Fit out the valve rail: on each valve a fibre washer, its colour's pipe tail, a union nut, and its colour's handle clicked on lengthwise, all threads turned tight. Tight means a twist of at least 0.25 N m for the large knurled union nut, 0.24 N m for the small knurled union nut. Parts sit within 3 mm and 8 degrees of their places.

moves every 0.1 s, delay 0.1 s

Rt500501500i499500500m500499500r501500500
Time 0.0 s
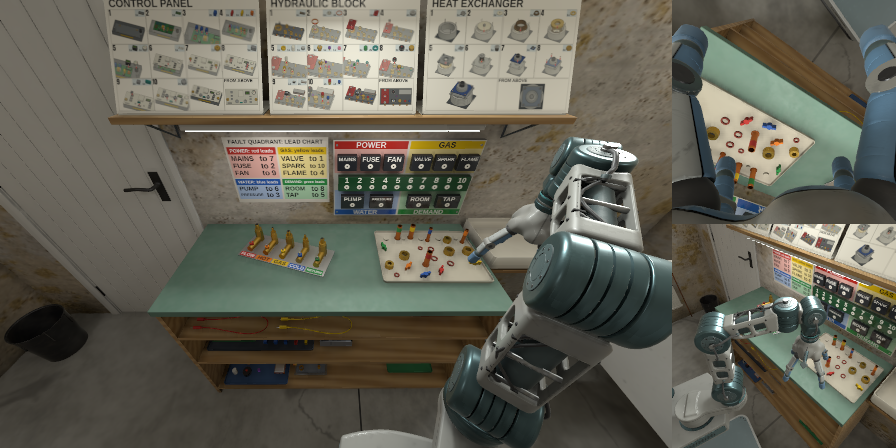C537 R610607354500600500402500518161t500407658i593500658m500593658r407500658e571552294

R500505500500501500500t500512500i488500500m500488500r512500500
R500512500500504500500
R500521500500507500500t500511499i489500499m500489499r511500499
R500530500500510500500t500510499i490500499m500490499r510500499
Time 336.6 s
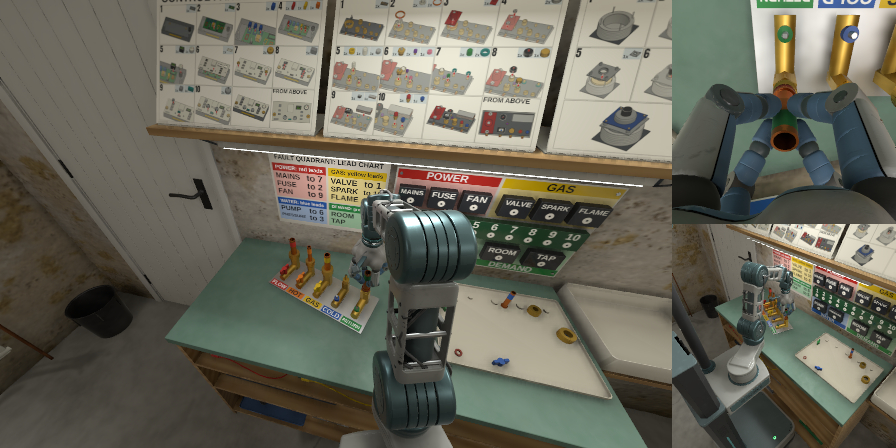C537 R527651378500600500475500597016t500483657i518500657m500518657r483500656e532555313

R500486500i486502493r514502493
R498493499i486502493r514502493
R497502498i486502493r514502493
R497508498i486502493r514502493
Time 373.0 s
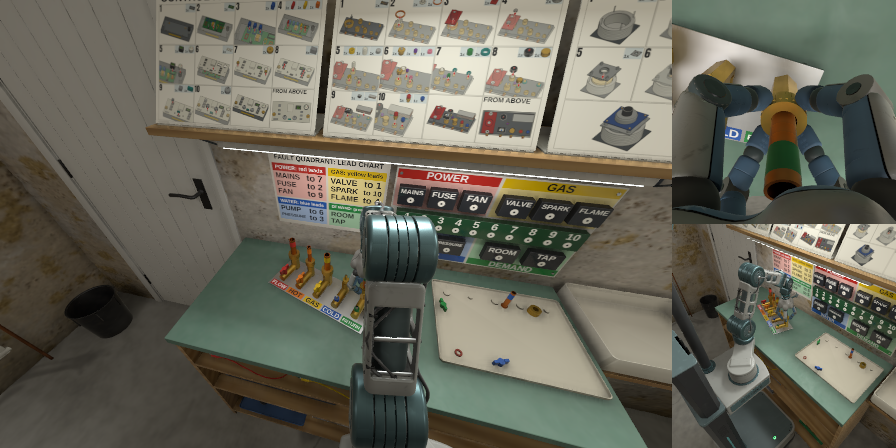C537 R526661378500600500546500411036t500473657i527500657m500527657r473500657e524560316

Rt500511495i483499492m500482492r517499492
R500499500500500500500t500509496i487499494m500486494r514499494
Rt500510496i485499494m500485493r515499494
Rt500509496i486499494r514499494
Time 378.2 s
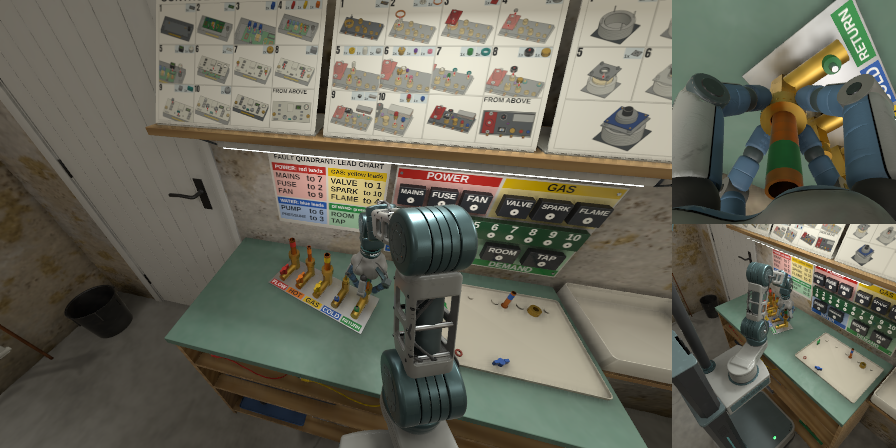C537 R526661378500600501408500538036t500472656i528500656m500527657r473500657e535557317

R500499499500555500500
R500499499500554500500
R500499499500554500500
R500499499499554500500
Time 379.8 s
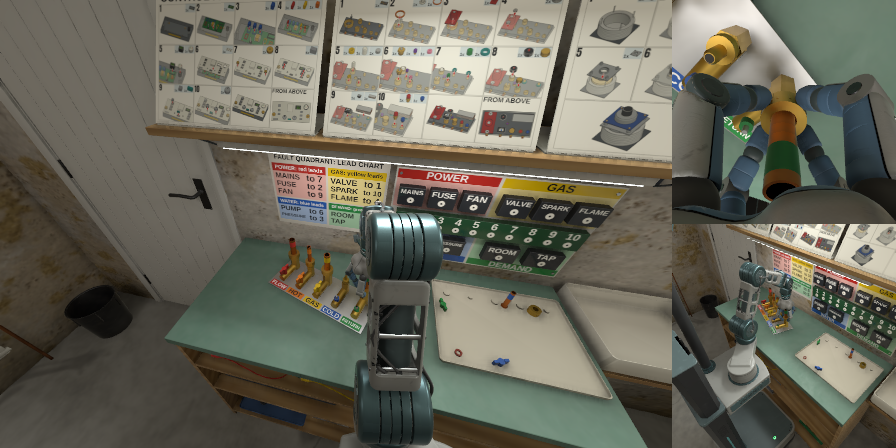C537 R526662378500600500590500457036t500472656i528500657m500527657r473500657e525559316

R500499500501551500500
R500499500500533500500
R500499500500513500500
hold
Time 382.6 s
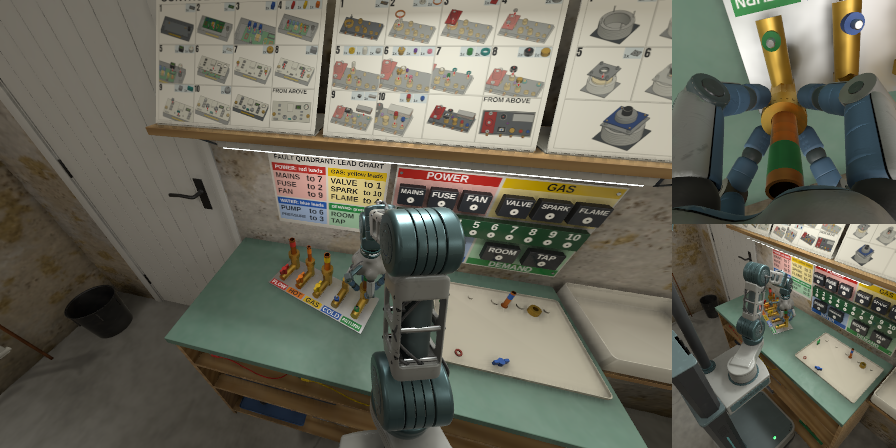C537 R526661378500600500496500600040t500471657i529500657m500530657r471500657e531557317

R500500500500538500500t500506497i489500495m500489495r511500495
R500500500500544500500t500511495i481500492m500480491r519500492
R500499500500542500500t500513494i479500490m500479490r521500490
R500499500500527500500i480500491
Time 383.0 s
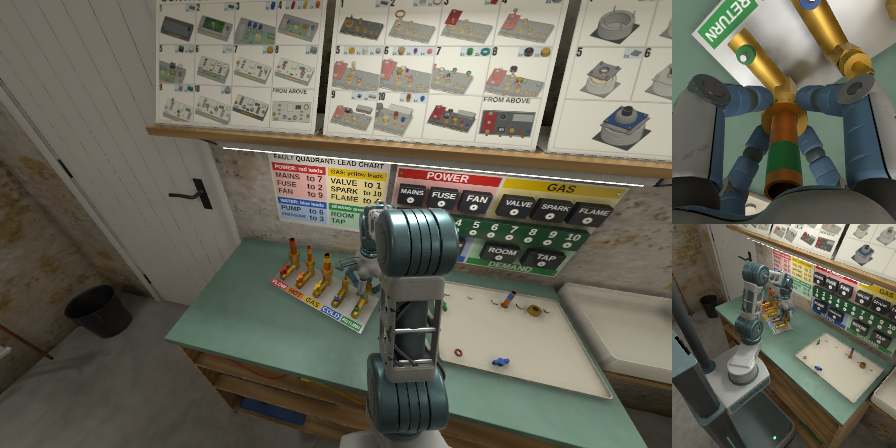C537 R526662378500600500547500588036t500473656i527500656m500528656r473500656e530558317

R500499499501511500500
hold
hold
Rt500508497i485500494m500485494r515500494
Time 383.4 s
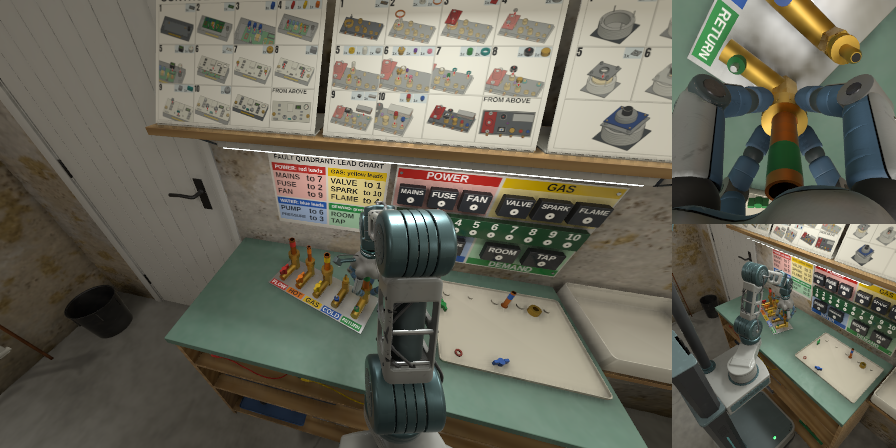C537 R526662378500600500560500580035t500474656i527500656m500527656r473500656e529557316

Rt500503499i495500498m500495498r505500498
Rt500499500i501500500m500501500r499500500
Rt500497500i503500500m500503500r497500500
R500500500t500496500i504500500m500503500r496500500
hold
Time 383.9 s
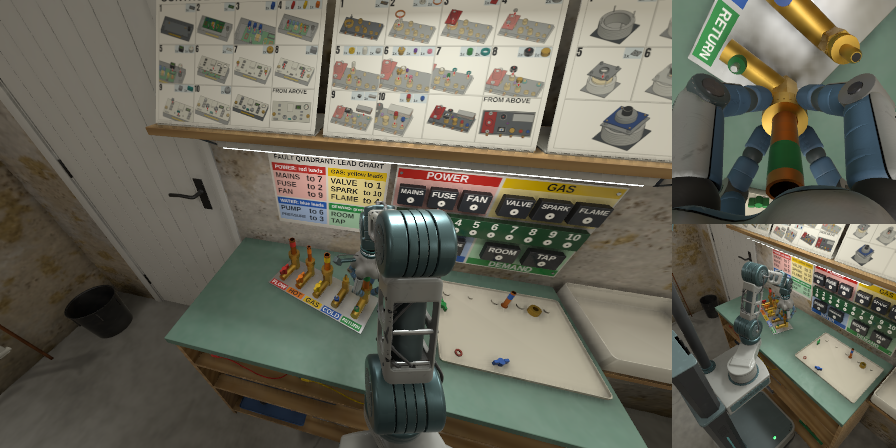C537 R526661378500600500560500580039t500472656i529500657m500530657r471500657e529557316

Rm500502500r497500500
Rt500498500i502500500m500502500r497500500
Rt500497501i502500500m500503500
Ri502500501r498500501
Rt500498501i502500501
Rm500501501
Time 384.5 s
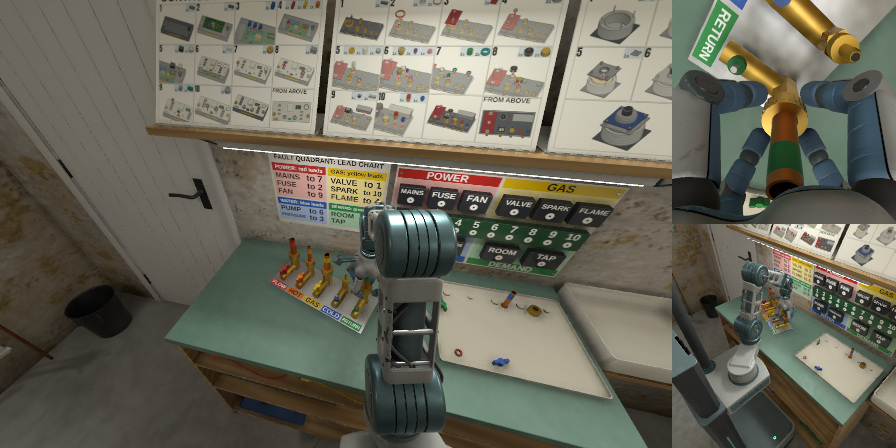C537 R526662378500600500561500579050t500466657i534500657m500534657r466500657e529557317

Rr499500500
Rt500499500
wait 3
R501501500
Re496501501
R500500500
hold
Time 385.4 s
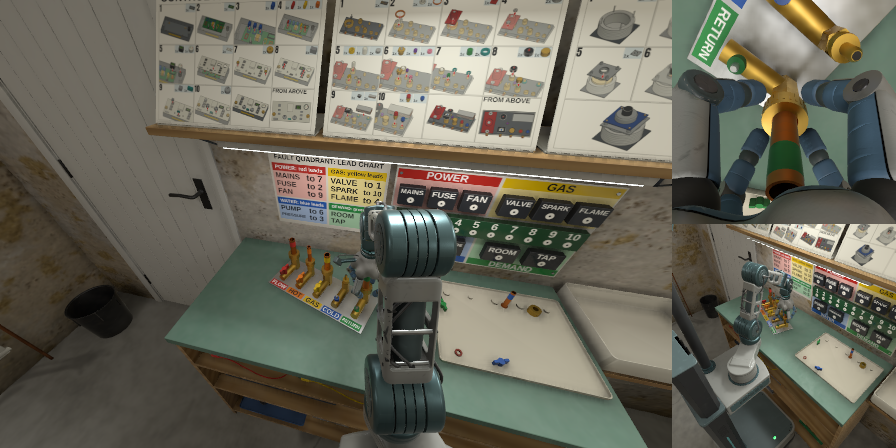C537 R526662378500600500561500579051t500465657i535500658m500535658r465500657e528558317

R500496500
R501489500
R500476500
R500463500
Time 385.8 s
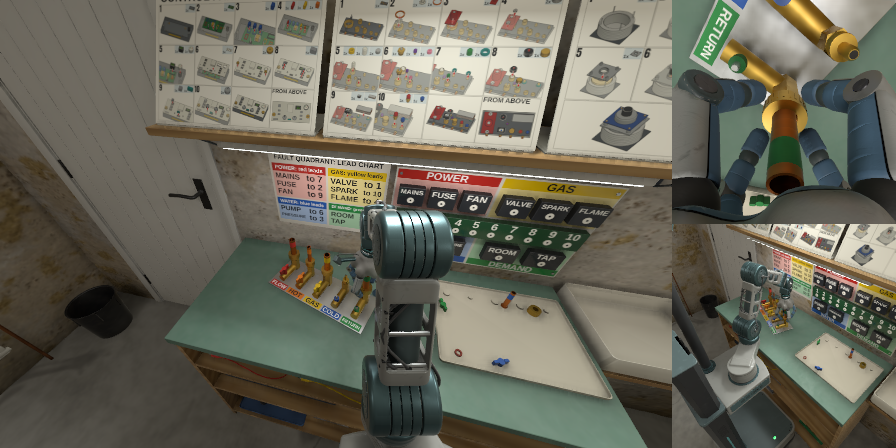C537 R526660378500600500561500579051t500465657i535500658m500535658r465500657e528557315

R503456499499497500500
R507455497499493500500
R512464496500488500500t500510500i495500500m500494500r511500500
R516477495500484500500
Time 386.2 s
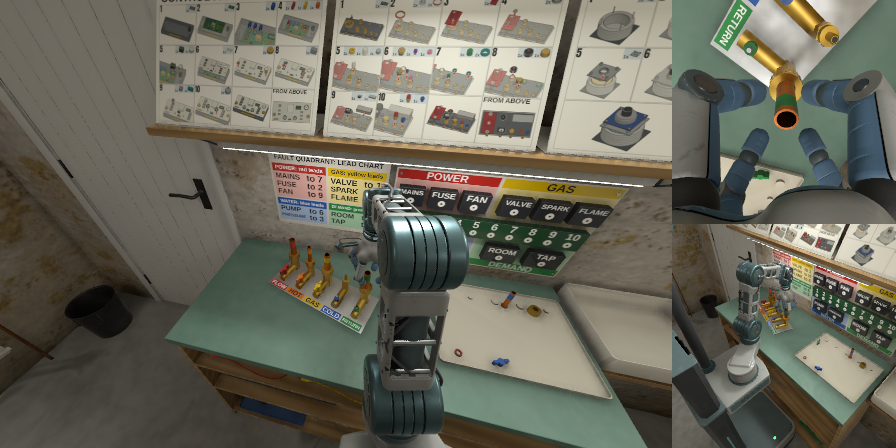C537 R527645377500600500558500581051t500465657i535500658m500535658r465500657e529555309

R519489494499482500500t500504500i495500500m500494500r505500500
R519496494499481500500t500503500i495500500m500494500r504500500
R519500493499481500500i495500500m500495500
R519502494500482500500i497500499m500497499r503500499
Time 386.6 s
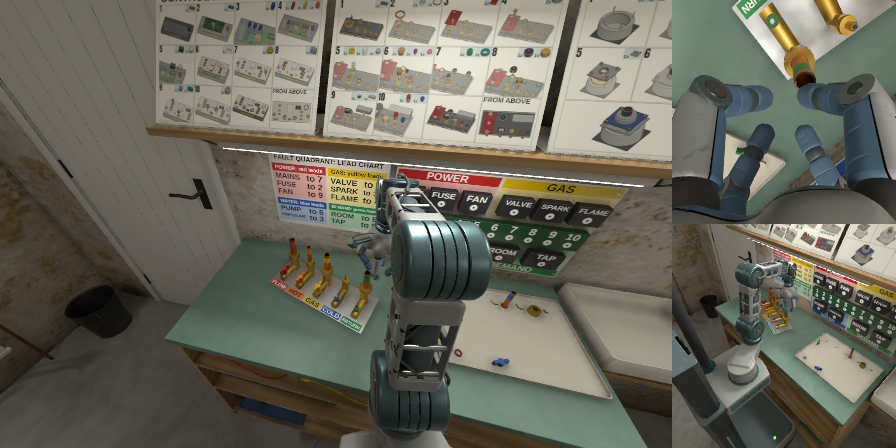C537 R535636375500600500535500594037t500473657i529500658m500528658r473500657e533553305

R519503494500482500500t500507498i490500496m500490496r511500496
R518503494500481500500t500502499i495500498m500495498r504500498
R518503494500481499500t500505497i491500496m500490496r509500496
R518503493500482499500t500497501i503500502m500504502r495500502
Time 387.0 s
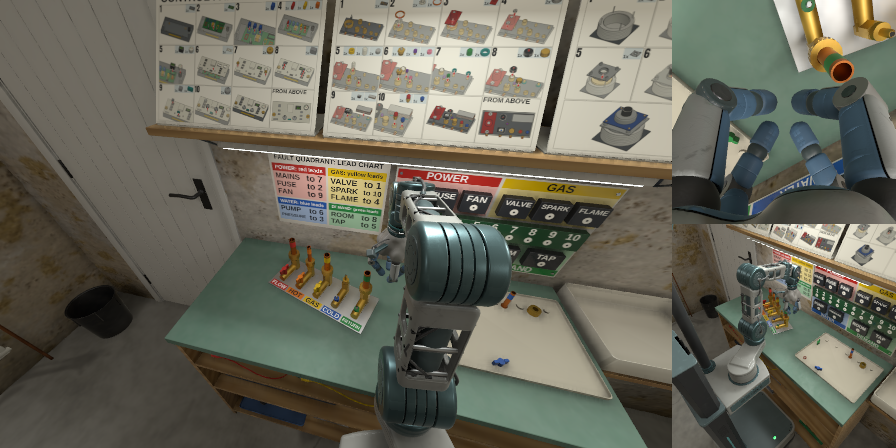C537 R542637372499600500508500600023t500478656i521500655m500521655r481500655e537553303

R519502493500482500500
R519502493500482500500r493500503
R519503494500482500500
R519503494499482500500
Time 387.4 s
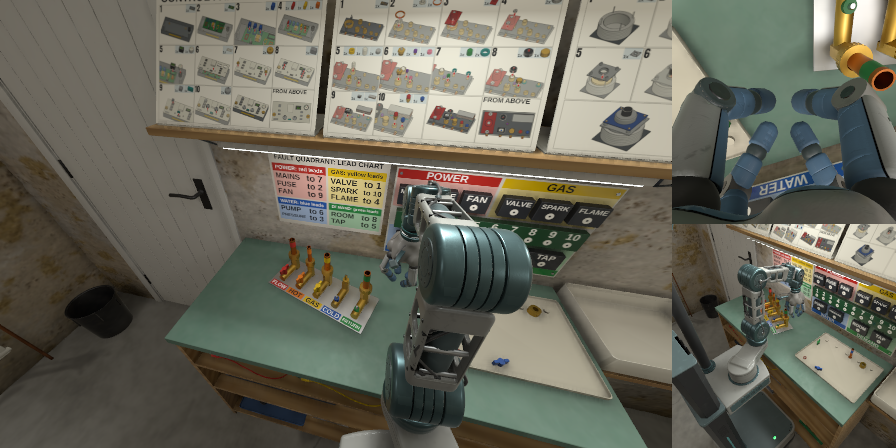C537 R550639370500600501481499598029t500476657i523500657m500523657r477500657e540552301

R520503495500481500500
R521503495500481500500
R523503495500482500500
R526504496500482499500
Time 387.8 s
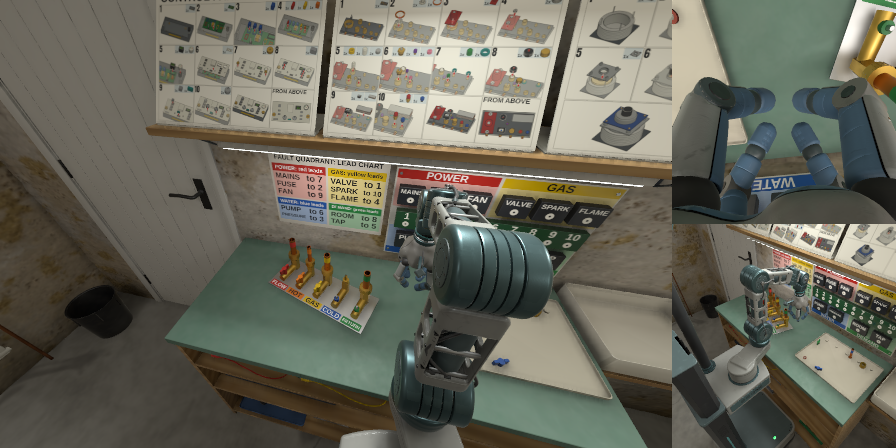C537 R559640367500600500454500589030t500476657i524500657m500524657r476500657e545552300

R532505499500483499500
R540505503500485500500
R546509509500490500500
R547517513
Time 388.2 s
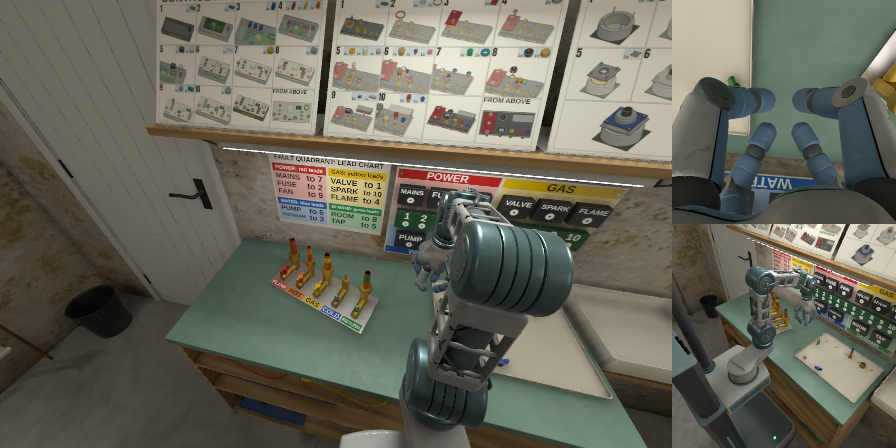C537 R572642367500600500434500575030t500476657i524500657m500524657r476500657e552553302

R540528513
R531539511
R521545507
R513547504
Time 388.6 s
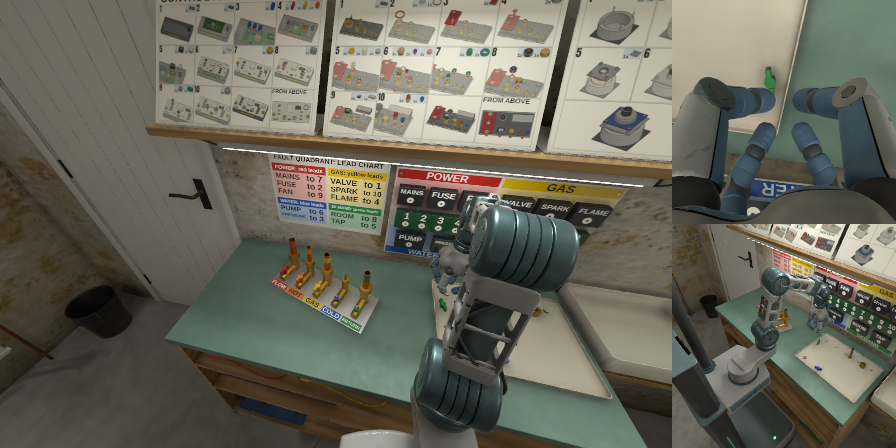C537 R589653372500600500431500572030t500476657i524500657m500524657r476500657e563556313

R506541502
R502530501
R500517500
hold
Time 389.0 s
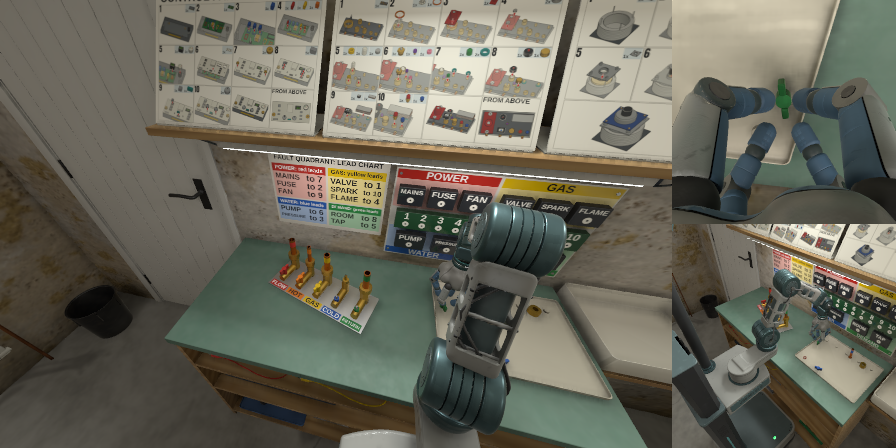C537 R593670373500600500431500573030t500476657i524500657m500524657r476500657e569560322

R499501500500500500500
hold
hold
R500500500t500501500i498500499m500497499r502500499
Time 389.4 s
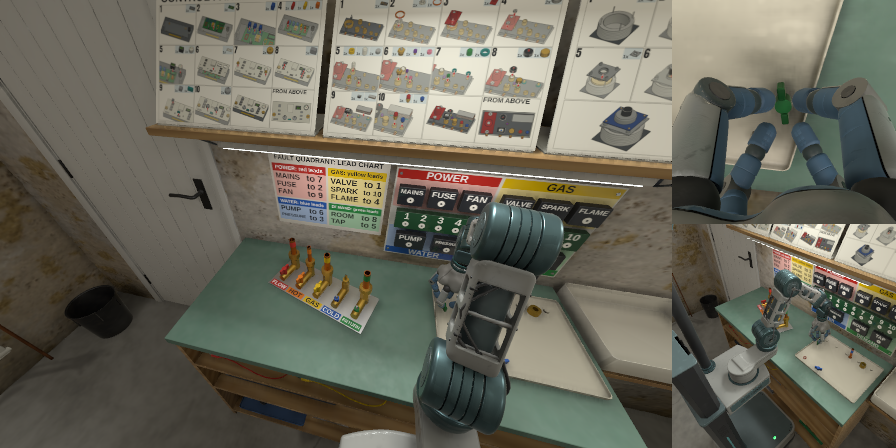C537 R593672373500600500431500573030t500476657i524500657m500524657r476500657e569560323

Rt500506498i491500496m500490496r510500496
R500501500t500502500i497500499m500496499r504500499
Rt500506497i490500496m500490496r510500496
R500501500t500500501i501500501m500501501r499500501
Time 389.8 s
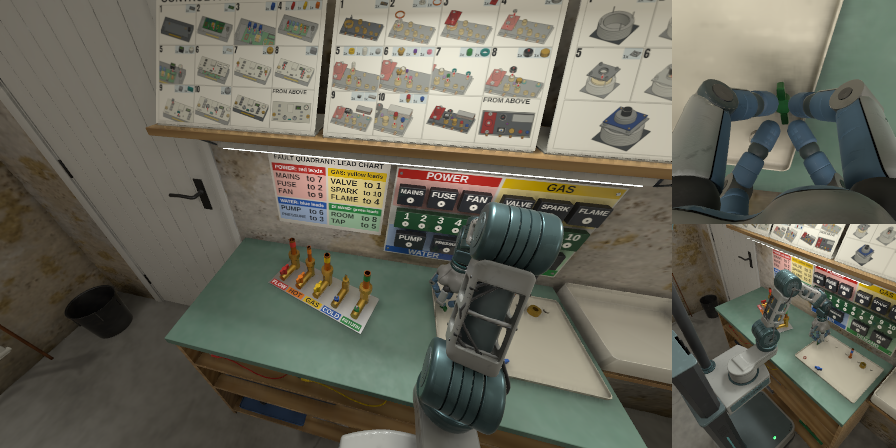C537 R593672374500600500431500573020t500479656i519500655m500518655r481500655e569560323

R500501500t500505498i493500497m500493497r507500497
Rt500498501i503500501m500502501r498500501
R500502500t500497502i505500503m500506503r494500503
R500504500
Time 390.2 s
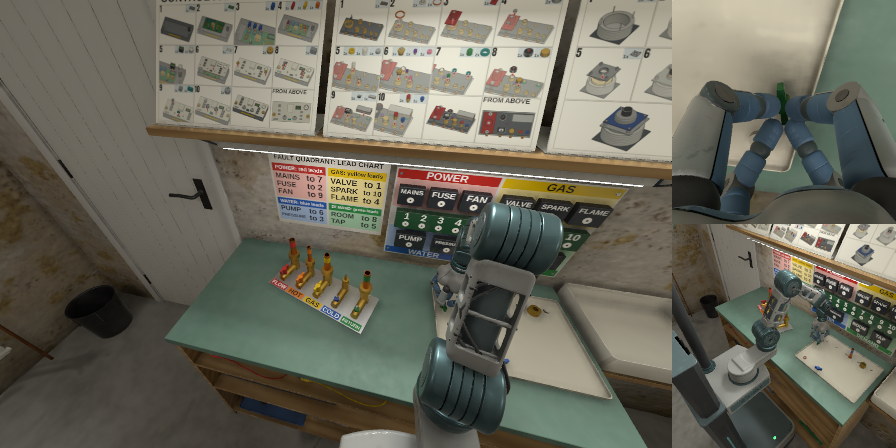C537 R593672374500600500431500573015t500481656i516500654m500515654r485500654e569561324

R500507500
R500509500i502500501r498500501
R500508500
R500505500
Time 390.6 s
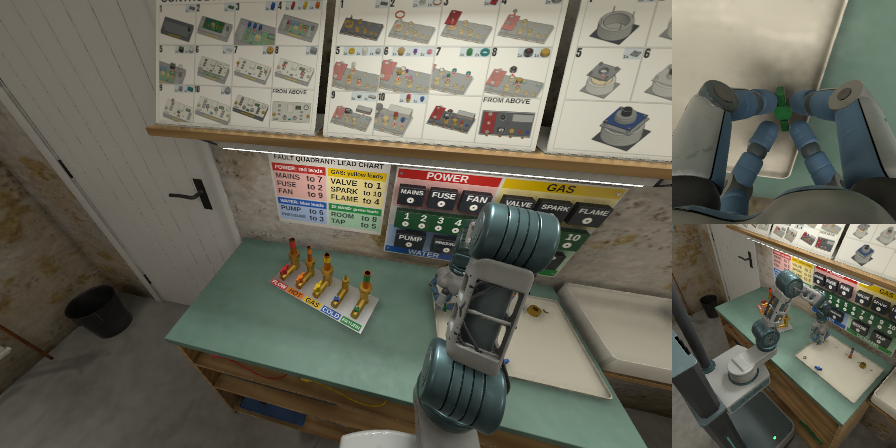C537 R593675374500600500431500573025t500478658i521500657m500521657r478500657e570562325

hold
hold
Rt500506500i495500500m500495500r505500500
hold
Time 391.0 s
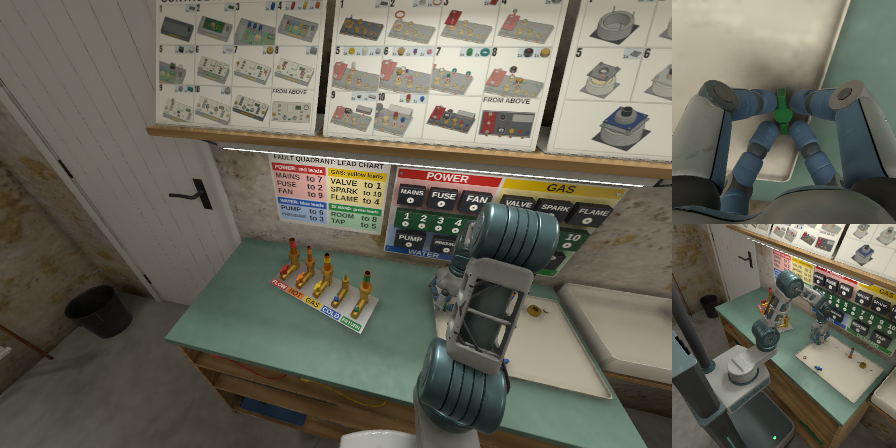C537 R593676374500600500431500573025t500478658i522500657m500522658r478500657e571562326

Rt500506500m500495500r505500500
Rt500504500m500495500r505500500
Rt500503499i498500499m500498499r502500499
Rt500508496i490500495m500490495r509500495
Rt500513492i481500490m500482489r517500490
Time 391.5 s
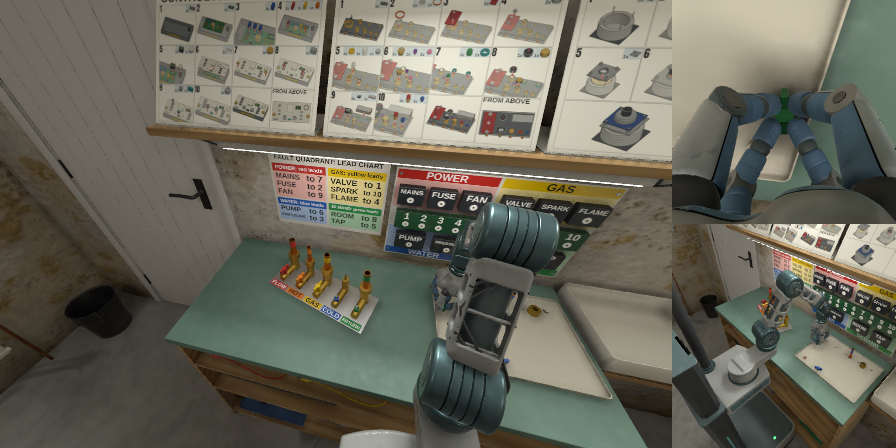C537 R593676374500600500431500573015t500483659i518500658m500518658r483500658e570562326

Rt500516491i477500487m500476486r522500487
Rr520500488
Rt500514492i479500488m500478487
hold
Rr519500489
hold
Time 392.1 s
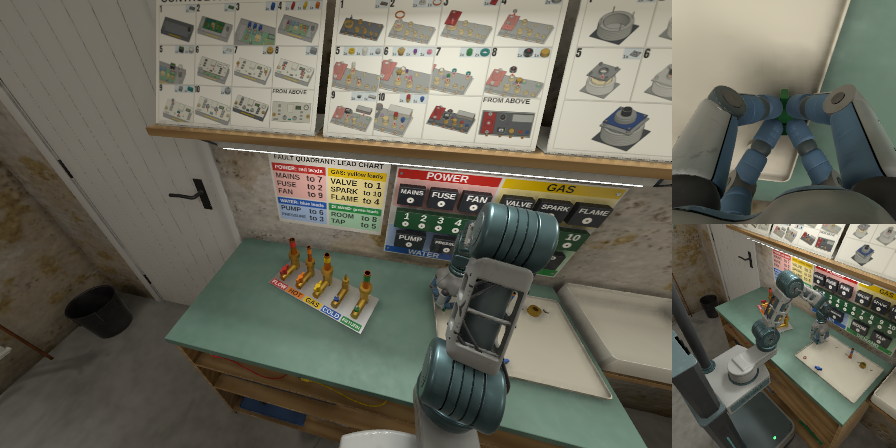C537 R593676374500600500431500573012t500485657i516500657m500516657r485500656e570562326

R500498500
R500492500
R500484500
R497471498
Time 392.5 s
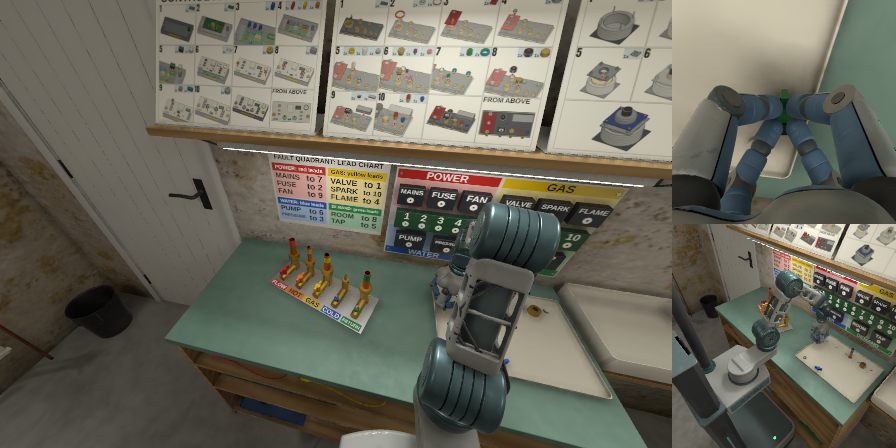C537 R593674374500600500431500573012t500485657i516500657m500516657r485500656e570561325

R491461495500501500500e481487478
R480458490500502500500
R469463485500503500500
R461473481499503500500
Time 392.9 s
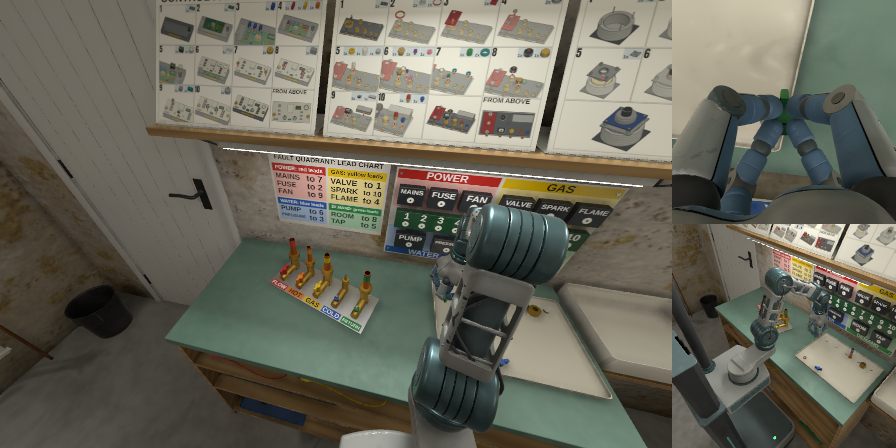C537 R587658371500600501433500574012t500485657i516500657m500516657r485500656e563556316

R455482479499504500500
R451486483499506500500
R449487487499508501500
R448486493499509501500
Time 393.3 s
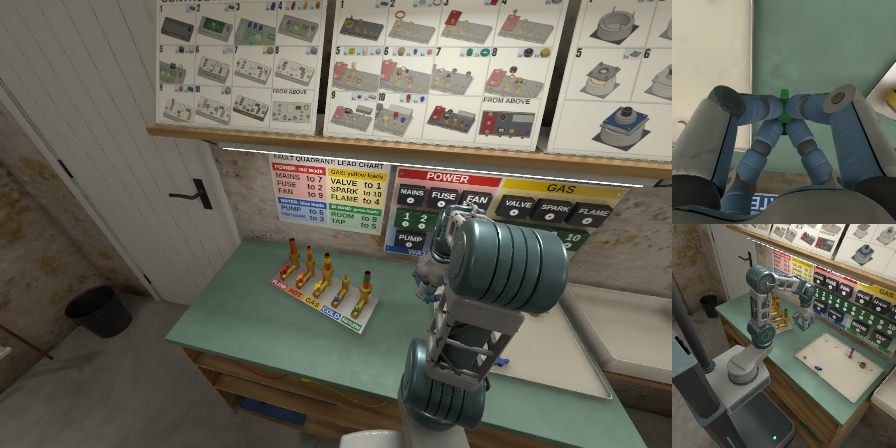C537 R568650363501600501438500579012t500485657i516500657m500516657r485500656e550553302

R448485497499511501500
R448484501500512500500
R449485504500513500500
R448489506500513501500
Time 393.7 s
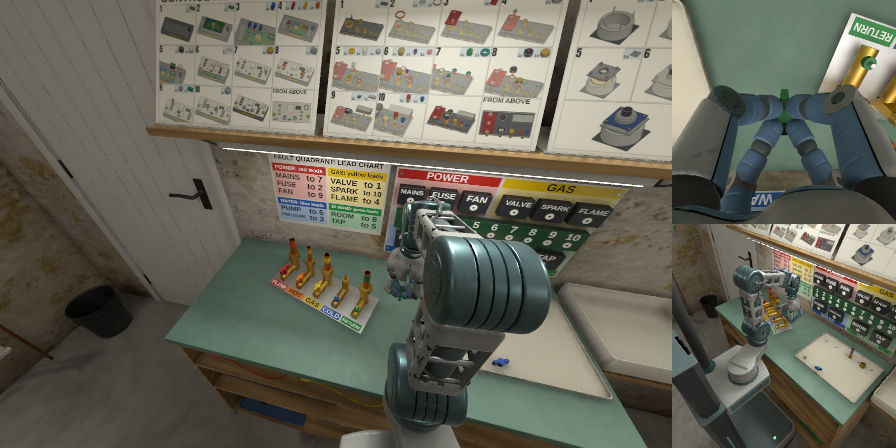C537 R549645362501600500450500587012t500485657i516500657m500516657r485500656e540552295

R448496506500513501500
R451510505500512501500
R457524504500511501500
R471536504500508501500
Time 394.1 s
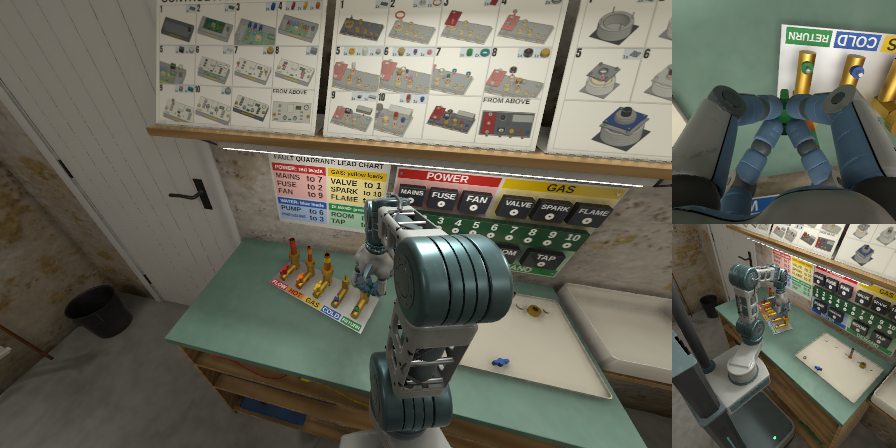C537 R525645364500600500469500595012t500485657i516500657m500516657r485500656e532552297

R484540502500504500500
R493534500i479501488m501477487
R498523500
R500511500501500501500
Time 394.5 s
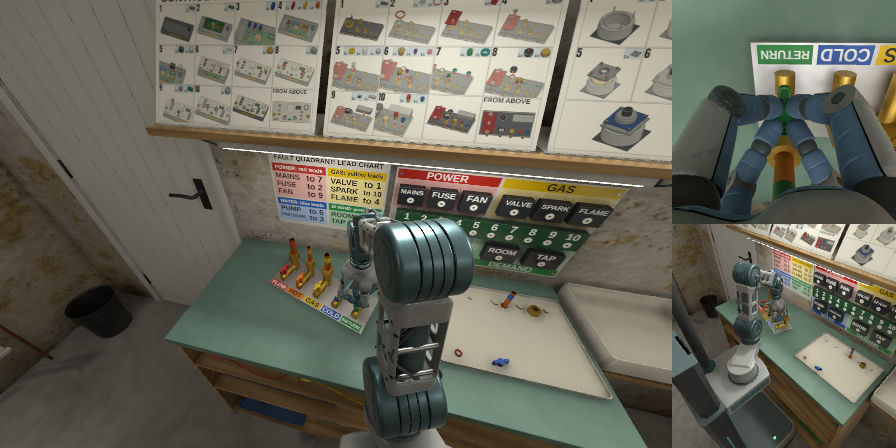C537 R518660364501600499475501597012t500485657i516500657m500516657r485500656e528554305

hold
R501500500
hold
R501501500i479501488m501477487r519501490
R501505500i479501488m501477486r519501490
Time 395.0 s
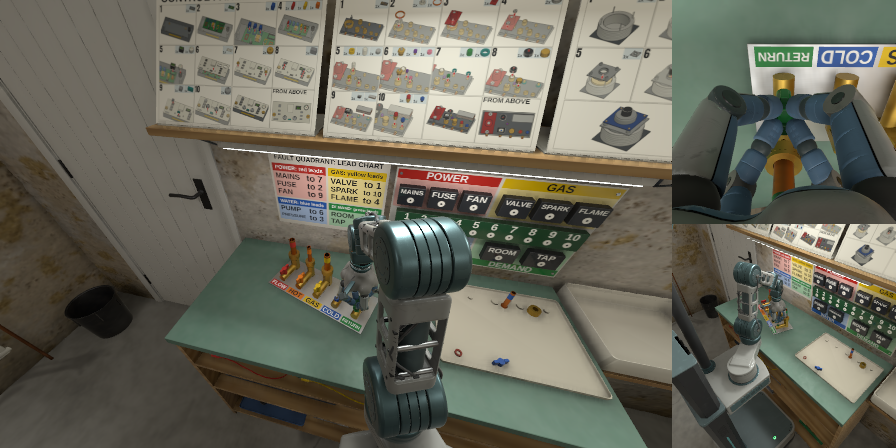C537 R518661365500600500475500597012t500485657i516500657m500516657r485500656e527554306

R501509499
R501511500
R501510500
hold
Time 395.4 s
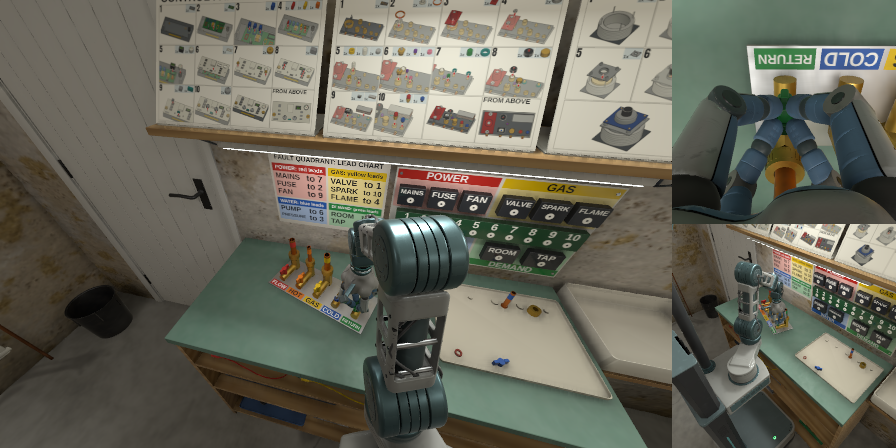C537 R518664364500600500475500597012t500485657i516500657m500516657r485500657e527555308

R500502500
hold
Rt500513493i479501488m501477486r519501489
Ri479501488m501477486r519501489
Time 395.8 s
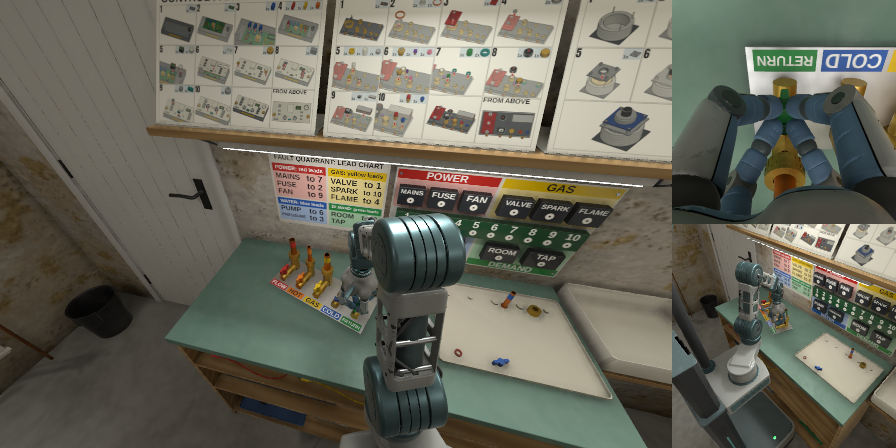C537 R518666364500600500475500597012t500485657i516500657m500516657r485500657e527555309

R501503500i479501488m501477486r519501489
R501506500i479501488m501477486r519501489
R501509500i479501488m501477486r518501489
R500510500i479501488m501477486r518501489
R501507500t500514492m500479487r520500488
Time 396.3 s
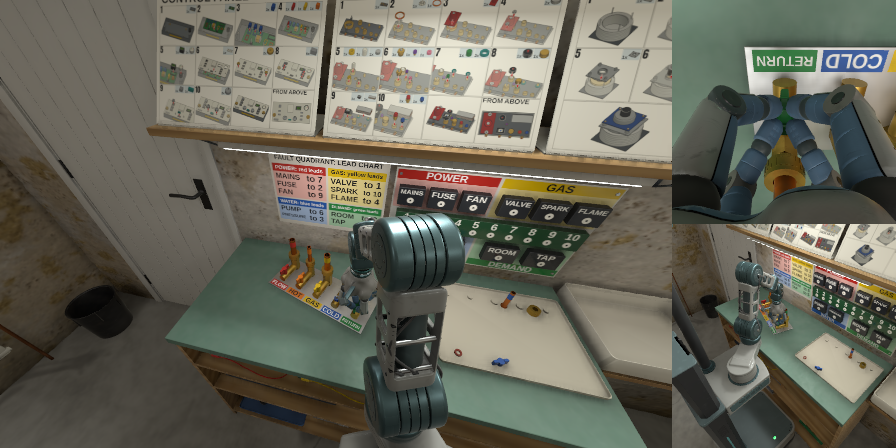C537 R518667365500600501474499597012t500485657i516500657m500516657r485500656e527555310

R501503500
R501500500
R501498500
R501497500
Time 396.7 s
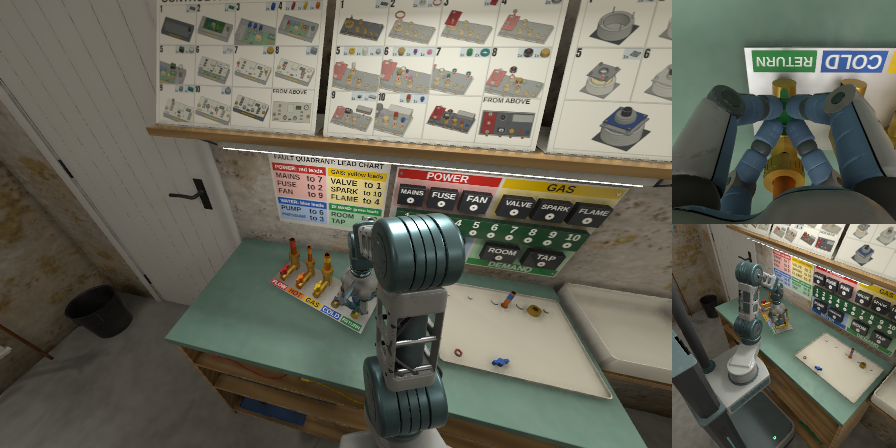C537 R518666364500600500474500597012t500485657i516500657m500516657r485500656e527555310

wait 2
R501499500
R501500500t500511495i484500491m500483491r515500492
Rt500504498i494500497m500494497r505500497
Rt500499500i501500500m500501500r499500500
Rt500497500i503500500m500503500r497500500
Rt500495500i505500500m500505500r495500500
Rt500492500i507500500m500507500r492500501
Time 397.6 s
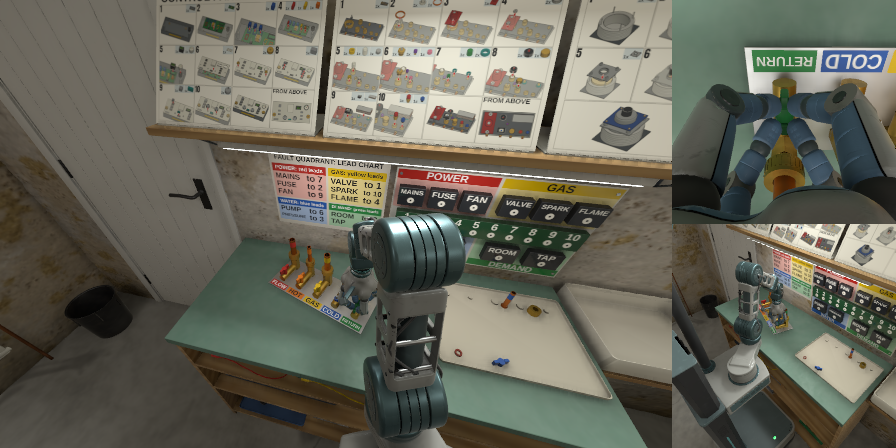C537 R518666364500600500475500597016t500483657i518500657m500518657r483500656e527555310

Ri507500500m500507500
Ri504500500m500504500r496500501
R500500500m500501500
hold
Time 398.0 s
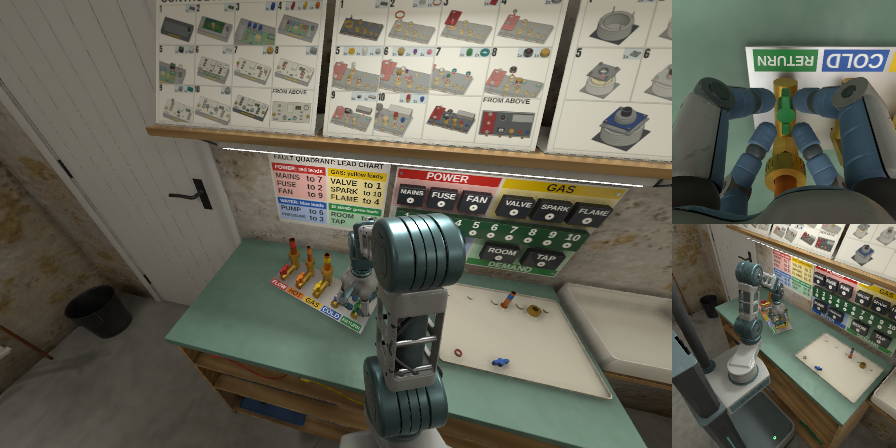C537 R519666364500600500475500597030t500476657i524500657m500524657r476500657e527555310

hold
R500493500
R500484500
R502471499
R506463497t500505500i495500500m500495500r506500500
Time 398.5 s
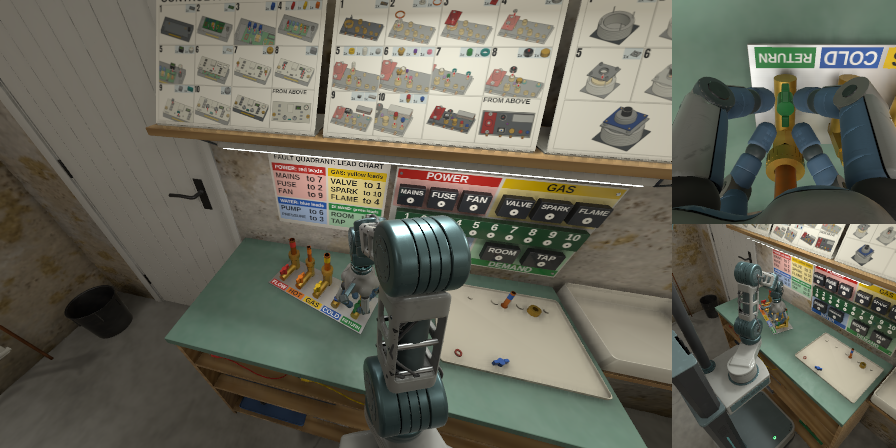C537 R519662364500600500475500597031t500475657i525500657m500525657r476500657e528554307

R515459494t500511500i489500500m500489500r511500500e505496473
R524461490r507500500
R534472486t500503499i494500498m500494498r506500498
R543487482t500503500i497500500m500497500r503500500
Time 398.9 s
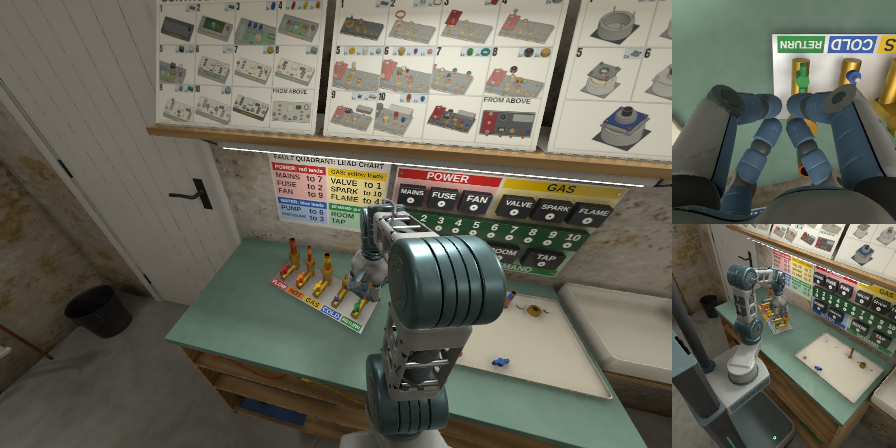C537 R526645361500600501475499597012t500485657i516500657m500516657r484500657e530552296

R547500481t500504498i495500497m500494497r507500497
R547508480t500509496i487500494m500487493r514500493
R546513480t500501499i498500499m500498499r503500499
R546515481t500500501i499500500m500499499r502500499
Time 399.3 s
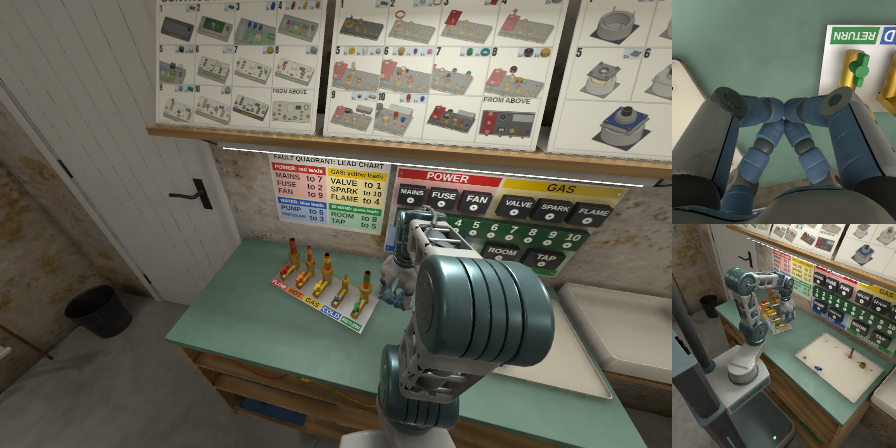C537 R546646353499600501475499597003t500489655i511500655m500511655r489500655e536552288

R546515481t500497501i503500501m500503501r498500501
R546515481t500500501i499500500m500499500r501500499
R546515481t500501500
R545515480t500506497i491500495m500490495r510500495
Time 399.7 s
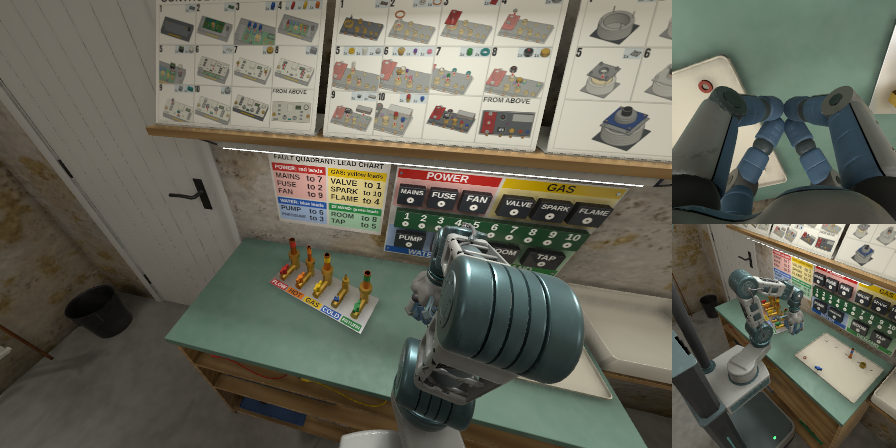C537 R565652346499600500474499597007t500487657i513500656m500513656r488500656e541553286

R545515480t500499500i503500501m500502501r498500501
R544515481t500501500i499500500m500499500r501500500
R540519483e517498516
R533521487t500504499i495500498m500495498r505500498e515498522
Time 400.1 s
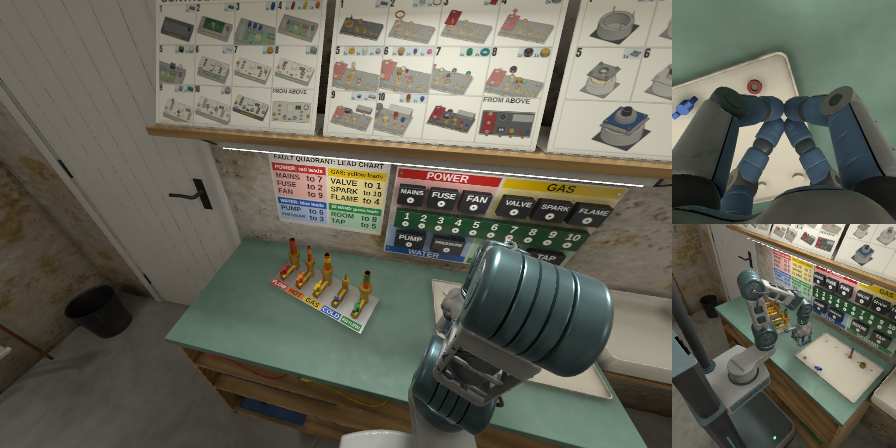C537 R584659338499600500474499597007t500487657i513500656m500513656r488500656e549553288

R519520492t500508495i488500493m500488493r512500493e512499521
R508517497t500499500i502500501m500501501r498500501e508500516
R502510499t500498501e502501509
hold
